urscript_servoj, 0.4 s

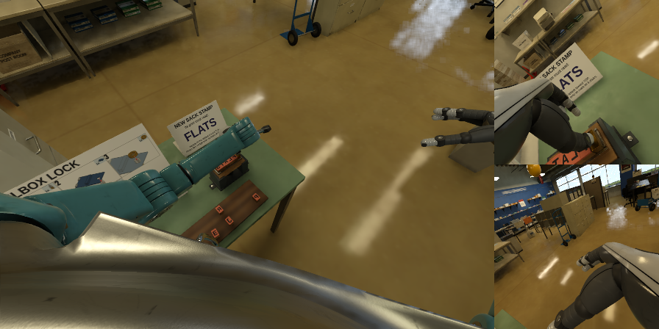R joints 12 25 18 115 56 -74 48, 492 -293 398, 33 79 -52, 91 -40 -4, 96, tips 15 -12 123, 21 106 124, 4 106 125. L joints 30 8 -38 72 -14 -87 91, 517 197 119, 6 -4 -100, -55 -83 0, 22, tips 15 -21 125, 15 -72 126, 6 -44 74. Torso joints 522. Base. Head 16 57. Camera 86 19 726, 52 15 -84, 27 -96 0
servoj([0.2175, 0.4375, 0.3161, 2.0109, 0.9713, -1.2840, 0.8392]) # right
rq_move(0) # right
set_thumb([0.015, -0.012, 0.123]) # right
set_index([0.021, 0.106, 0.124]) # right
set_middle([0.004, 0.106, 0.125]) # right
servoj([0.5290, 0.1373, -0.6597, 1.2499, -0.2427, -1.5217, 1.5796]) # left
rq_move(197) # left
set_thumb([0.015, -0.021, 0.125]) # left
set_index([0.015, -0.072, 0.126]) # left
set_middle([0.006, -0.044, 0.074]) # left
set_torso([0.522])
set_base([0.000, 0.000, 0.0000])
set_head([0.2737, 1.0011])

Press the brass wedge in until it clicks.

servoj([0.2220, 0.4371, 0.3119, 2.0057, 0.9686, -1.2833, 0.8392]) # right
servoj([0.5363, 0.1223, -0.6622, 1.1850, -0.2494, -1.4746, 1.5954]) # left
set_thumb([0.016, -0.022, 0.124]) # left
set_middle([0.006, -0.044, 0.075]) # left
set_base([0.000, 0.000, 0.0001])
set_head([0.2749, 0.9994])
